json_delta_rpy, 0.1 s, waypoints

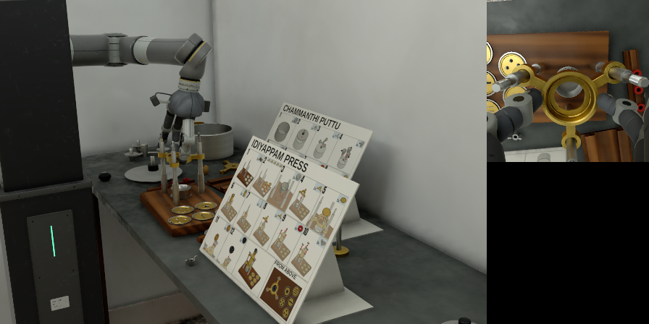R -90 -378 939, 3 19 -98, 99 -14 0, 63, tips 0 -42 175, 30 101 174, 0 45 177, -30 108 170. Base. Camera -1766 257 1437, 86 -43 -29, -45 -89 -3

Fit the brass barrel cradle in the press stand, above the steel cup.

{"arm": {"position": {"x": 0.3, "y": 0.2, "z": -13.4}, "rotation": {"roll": -0.2, "pitch": -0.2, "yaw": -0.2}, "grip": 0.32, "thumb": {"thumb_x": 0.0, "thumb_y": 20.9, "thumb_z": -4.8}, "index": {"index_x": 0.0, "index_y": 6.7, "index_z": -4.7}, "middle": {"middle_x": 0.0, "middle_y": -29.7, "middle_z": -6.9}, "ring": {"ring_x": 0.0, "ring_y": 0.6, "ring_z": -0.5}}, "base": {"forward": -0.2, "left": 0.0, "turn_left": 0.0}}
